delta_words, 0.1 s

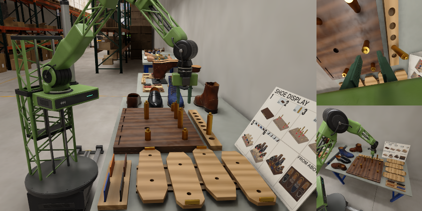R 122 308 1059, 0 100 0, 100 0 7, 40. Base. Camera 467, 0 29 96, 100 -1 0

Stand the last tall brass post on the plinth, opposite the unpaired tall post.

R right 35 up 1 near 14 tipaway 0 B500500500
